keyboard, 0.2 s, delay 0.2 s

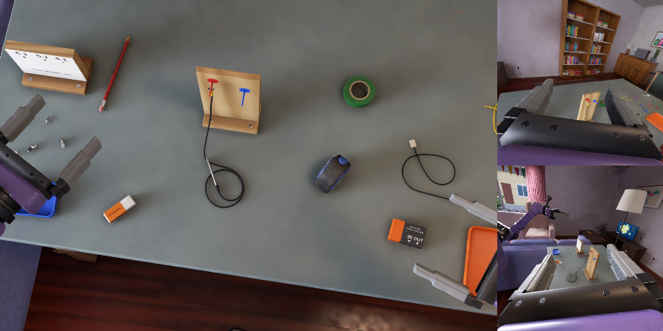R 250 922 136, -87 7 48, 44 -32 84, 94. L -263 946 296, 60 8 80, 80 2 -60, 94. Camera 1354, 0 97 24, 100 0 0

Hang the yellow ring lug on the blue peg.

L> d29 f34 w16 k5 q4 j2 x33
